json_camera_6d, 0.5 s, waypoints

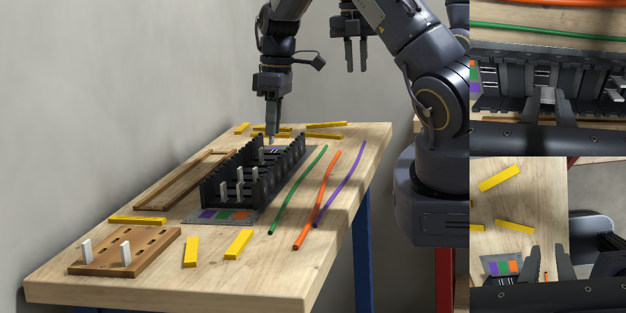R 288 -212 1722, 9 96 25, 95 0 -32, 20. L 79 -58 1525, -5 97 23, -30 20 -93, 19. Base. Camera 421, -8 -96 -25
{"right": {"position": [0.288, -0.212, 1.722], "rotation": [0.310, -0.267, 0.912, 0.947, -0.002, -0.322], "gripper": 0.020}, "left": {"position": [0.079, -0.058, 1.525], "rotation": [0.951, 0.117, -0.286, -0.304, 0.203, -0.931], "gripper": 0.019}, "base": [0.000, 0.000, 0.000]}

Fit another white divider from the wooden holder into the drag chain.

{"right": {"position": [0.288, -0.212, 1.721], "rotation": [0.310, -0.268, 0.912, 0.947, -0.002, -0.322], "gripper": 0.020}, "left": {"position": [0.085, -0.036, 1.538], "rotation": [0.951, 0.117, -0.286, -0.305, 0.210, -0.929], "gripper": 0.000}, "base": [0.000, 0.000, 0.000]}
